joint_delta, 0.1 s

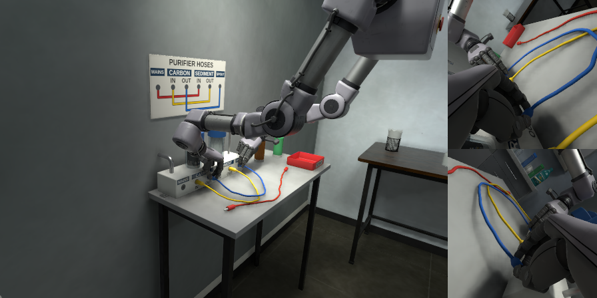R joints 19 -5 63 53 -82 -114, 484 -49 43, 23 36 -90, -24 92 30, 6, tips 14 38 122, 22 61 126, 5 56 125, -12 43 55, -28 41 50. L joints 19 4 67 51 -88 -111, 484 159 43, 20 -20 -96, 23 96 -15, 6, tips 14 -39 122, 22 -62 126, 5 -58 124, -12 -43 56, -28 -40 51. Torso joints 569. Base. Camera -130 897 421, 58 -76 -27, -79 -62 4

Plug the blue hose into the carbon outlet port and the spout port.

R500499500500502500494t505529484i498479491m500485492r500500500l500500500 L500499501501502500494t505472485i498520492m500514492r500500500l500500500 B500500500
